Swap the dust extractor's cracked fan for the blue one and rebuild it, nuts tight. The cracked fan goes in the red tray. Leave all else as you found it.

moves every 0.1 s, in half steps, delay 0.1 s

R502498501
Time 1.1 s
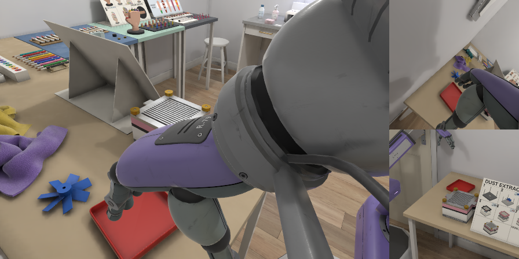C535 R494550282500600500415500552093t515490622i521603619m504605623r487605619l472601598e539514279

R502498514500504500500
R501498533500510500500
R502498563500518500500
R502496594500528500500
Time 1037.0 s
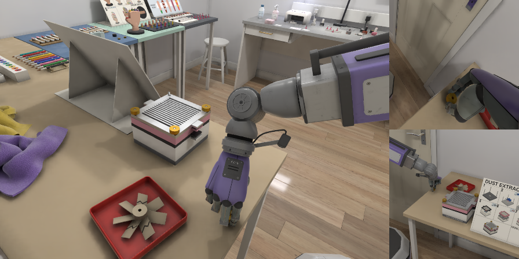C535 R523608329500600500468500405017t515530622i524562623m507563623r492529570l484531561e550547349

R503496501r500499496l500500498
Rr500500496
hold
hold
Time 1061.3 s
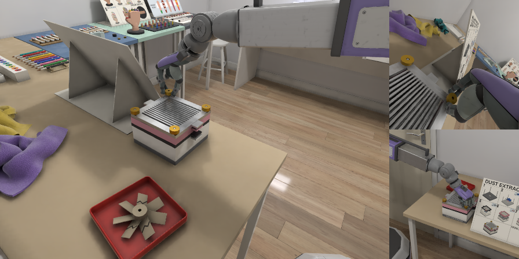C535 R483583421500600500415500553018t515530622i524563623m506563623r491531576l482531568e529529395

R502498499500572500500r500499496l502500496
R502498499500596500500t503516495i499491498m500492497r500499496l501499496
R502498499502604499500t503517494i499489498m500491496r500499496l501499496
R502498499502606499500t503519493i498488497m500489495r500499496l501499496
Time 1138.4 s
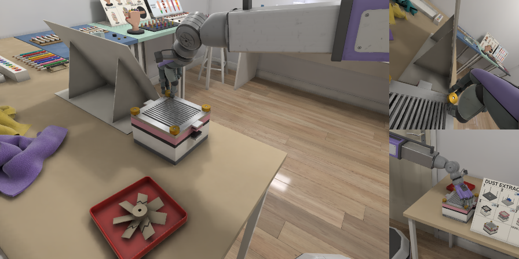C535 R483584420501600500439501579021t511530621i524564623m505567623r492529565l483531557e522529386

R502500503500434504500t502492501i499509499m501505500r500499506l500500509
R502498503500474504500t504492501i499505500m501502500r500502509l500500506
Rt505494501i499500501m501498500l499501509
Rr499501504
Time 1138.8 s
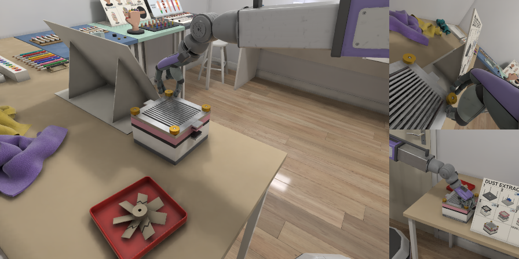C535 R483584421500600500414500551034t513524621i524573622m506572623r492529573l483531563e529529395

Rt503499501i500501500m500499500r499502504l500502506
Rt501504500i500499500m500497500l500501504
Rt500505500i500495500m500495500r500501502
Rt500505500i500495500
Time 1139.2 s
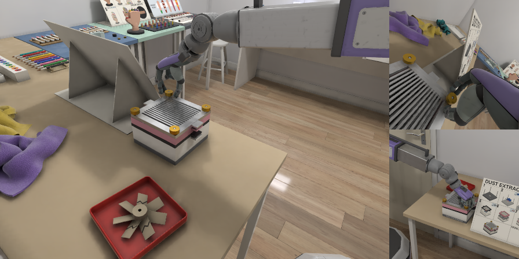C535 R483584421500600500414500551033t515523622i524572623m506569623r491532578l482532570e529529396

Rt500505500i500494500m500495500
Ri500494499m500495500
Rt500505500i500494499m499500500
Rt500505500i500499500m500501500
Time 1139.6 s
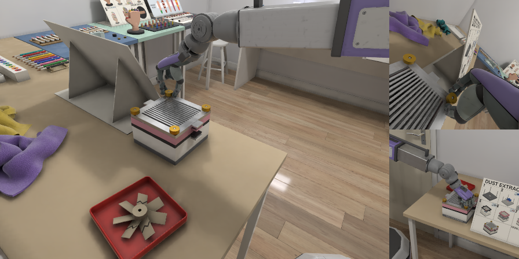C535 R483584421500600500414500551023t515527622i524565623m506565623r491531578l482532570e529529396

Rt500505500
Rt500505500
Rt500506500
Rt500505498i500495499m500497499
Rt501515494i499490498m500491497r500499496l501500498
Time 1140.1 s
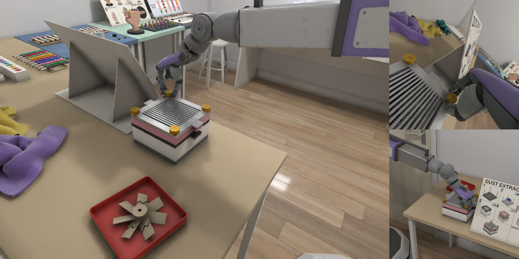C535 R483584421500600500414500551021t515530623i524565623m506566623r491531578l482532570e529529396

Rt503525489i498485496m499486494l502499496
Rt503528488i497484496m499486494r500499496
Rr500499496l502499496
R500500500500502500500t504527488r500499496l502499496
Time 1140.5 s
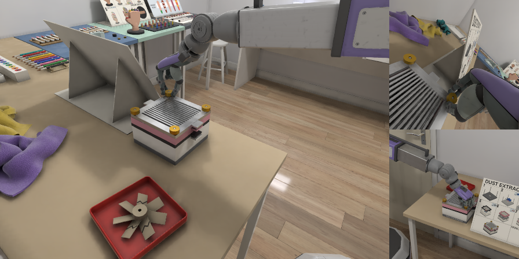C535 R483584420500600500414500551016t515532622i524562623m506564622r492530575l483531567e529529395

R501500502500514500500r500499496
R503500501500526500500r500499496l501499496
R503500501503534501500
R503500501503538501500r500499496l500500497
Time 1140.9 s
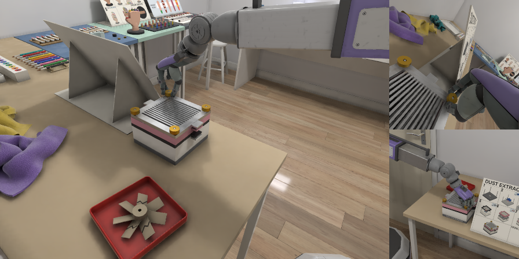C535 R483584420500600499421500561016t514532622i524562623m505564622r492529571l484530561e528529393

R503500501500538500500r500499496
R501500502500536500500
R503500501500536500500r500500496l500501499
R503500501502538499500
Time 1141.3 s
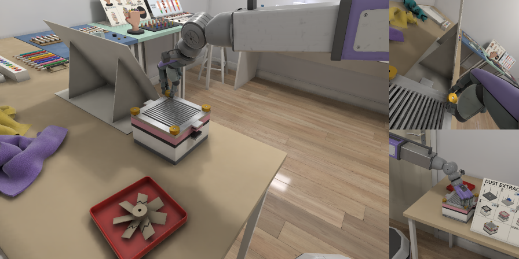C535 R483584420500600500443500582016t514532622i524562623m505564622r492528567l483530559e524529387

R503500501502538499500
R503500501500536500500r500500497l501501499
R503500501500536500500
R503500501500536500500
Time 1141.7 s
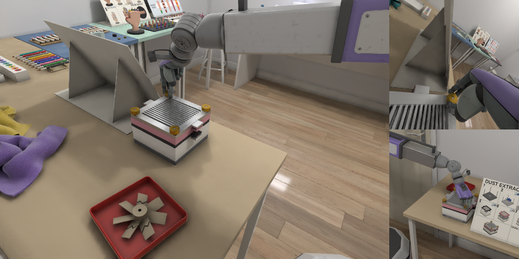C535 R483584420500600500463500593016t514532622i524562623m505564622r492528565l483531557e519529384

R503500501500536500500
R503500501502536499500
R503500501502536499500
R504500500500536500500
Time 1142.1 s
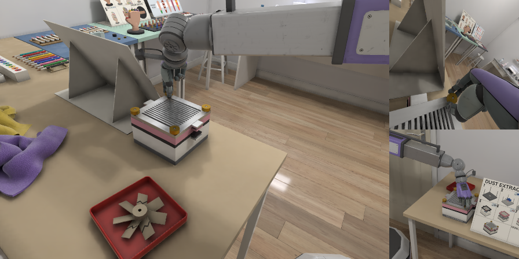C535 R483584421500600500492499600016t513532622i524562623m505564622r492528565l483531556e511530382

R504500500500538500500
R504500500499536498500t509527488r500501498
R504500500499524498500
R504500500500510500500t512527488i497485496
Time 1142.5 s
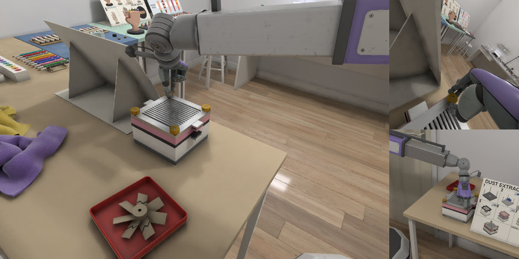C535 R483584421500600500514500599016t509532621i524562623m506564622r492529564l483531556e506530382

Rt513528488
hold
Rt512523491i497488497m500490496
R504498500500498500500t505509498i499495499m500496499r500500499
R504498500500490500500t500499500i500501500m500501500r500499500
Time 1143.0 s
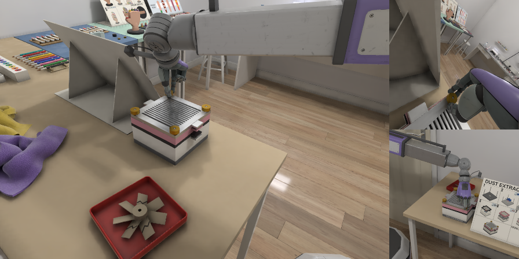C535 R483584421500600500515500599016t509532621i525562623m506564622r492529564l483531556e505530382

R504498500500456500500r499500500
R504498500498418501500i500501500r500500499
R504500500498400501500t499499500m500501500r500501500
R503500501499396503500t499498500i499502500m500503500
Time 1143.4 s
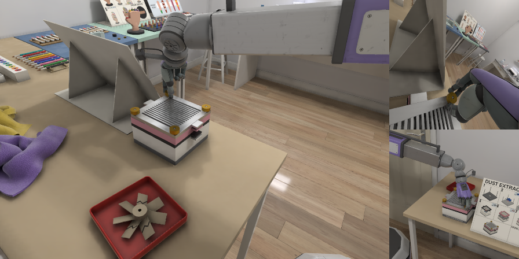C535 R483584420501600499475501597020t510530622i525564623m506565622r492529564l483531556e513529383

R503500501499394503500t500493500i499507500m500507500r500500503l500500502
R503500501501398502500t501491500i499508500m501509500r499500503l500499506
R502500503502430503500t502491500i499505500m501505500r499499506l499500506
R502500503500470504500t503493501i499501500m500501500r499502508l499501509
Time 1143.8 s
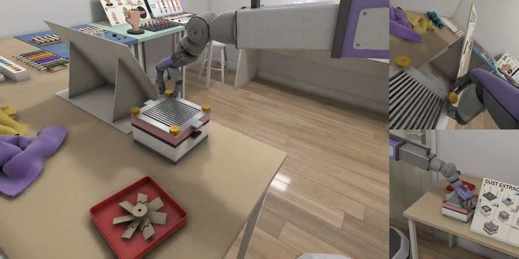C535 R483584420502600500417501556032t512525621i524571623m506573623r492529568l483531560e527529392

Rt503496501i500499500m500498500l499501506
Rm500497500r500502505l500501505
Ri500497500m500499500r500501504l500501505
R502500499t501503501i500494500m500497500
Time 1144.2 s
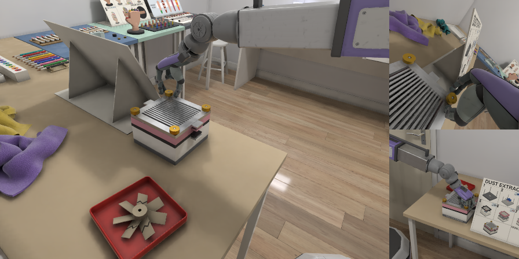C535 R483584421500600500414500551033t515523621i524571623m506572623r492531576l482532567e529529395

Rt500504501i500493500m500495500
Ri500493499
Rt500505500m500495500
Rt500506499i500498499m500495500
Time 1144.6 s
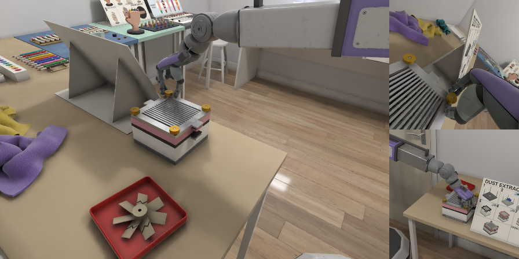C535 R483584421500600500414500551027t514524623i524565623m506567623r492531578l482532570e529529395

Rt501507499i499499500m500495500
Rt501506500i499500500m500501500
Rt500505500i499501500
Rt500505500
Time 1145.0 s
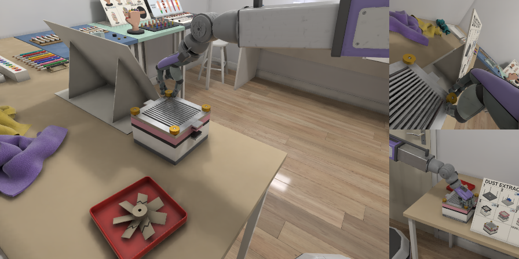C535 R483584421500600500414500551021t515529622i524565623m506566623r492531578l482532570e529529395

Rt501507498i500494499m500494498r500500499
Rt502517494i499488498m500488496r500499496l501499497
Rt503526488i498483496m499483494l501499496
Rt503526488m499485494r500499496l502499496
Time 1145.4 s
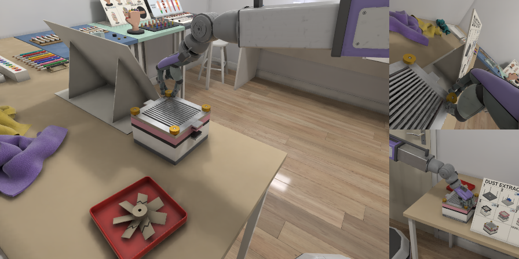C535 R483584421500600500414500551018t515531622i524564623m506564623r492531577l482532568e529529395

Rt504527488i497484496m499485494r500499496l502499496
R500500500500512500500r500499496l501500496
R500500500500526500500r500499496l501499496
R503500501500534500500i497486496r500499496l501499496
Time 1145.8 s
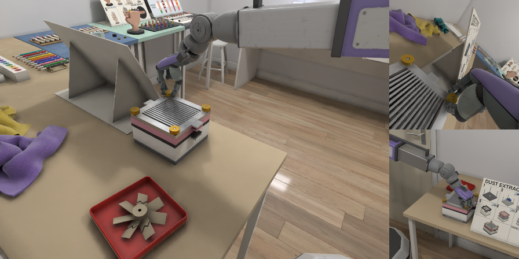C535 R483584420500600500417500556016t514532622i524562623m505563623r492530572l484531563e529529395

R503500501501536502500t505528487r500499496l501500496
R503500501503536501500
R503500501502536499500i498486496r500499496
R503500501500538500500r500499496l500500498
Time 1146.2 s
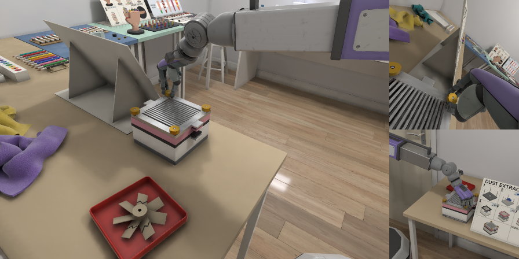C535 R483584420500600500434500575016t514532622i524562623m505563623r492529569l484531559e526529389

R503500501500538500500
R503500501500536500500
R503500501500536500500t504527488r500501497
R503500501502536499500
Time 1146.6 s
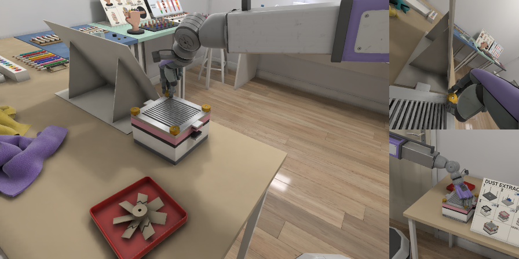C535 R483584420500600500460500592016t515532622i525562623m505563623r492528566l484531556e520529385

R503500501502536499500
R503500501500536500500
R503500501500538500500
R503500501499538498500
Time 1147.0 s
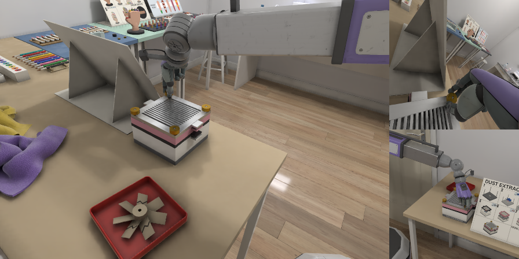C535 R483584421499600500482500598016t515532622i525562623m505563623r492529565l484531556e515530382

R503500501499536498500
R503500501500536500500
R503500501500536500500
R503500501500526500500t509527488i496484496
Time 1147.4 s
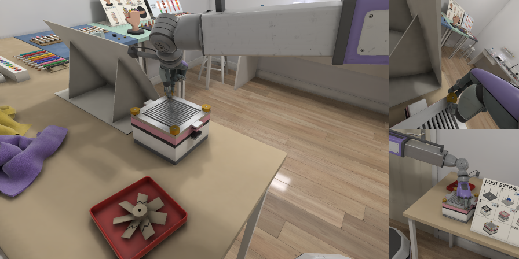C535 R483584421500600500508500600015t510532621i525562623m505563623r492529565l484531556e508530382

hold
Rt512527488
R504500500t513528487
Rt512524490i497487496m500488495
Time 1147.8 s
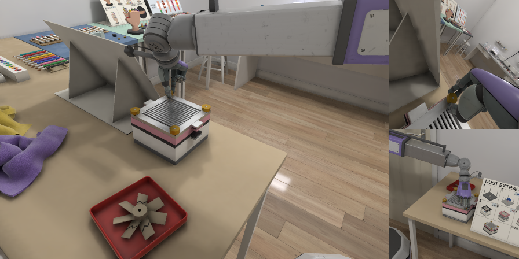C535 R483584421500600500516500599015t509532621i524562623m505563623r492529565l484531556e505530382

R504498500500498500500t505510497i499495499m500495498r500500499
R504498500500492500500t500499500i500501500m500501500r501500500
R504498500498460501500r499500500
R504498500498422501500t499499500m500501500r499500500
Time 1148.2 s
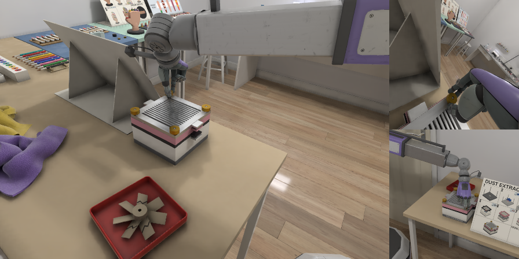C535 R483584421500600500503500600019t510530622i525563623m505565623r493528565l484531556e508529382

R504498500498400501500i499500500m500501500
R502500499500394500500t499498499i500502500m500502500r500500499
R502500499501394502500t500494500i500506500m500506500r500500502l500500502
R503500501499398503500t502492500i499509499m501508499r500501506l499500508
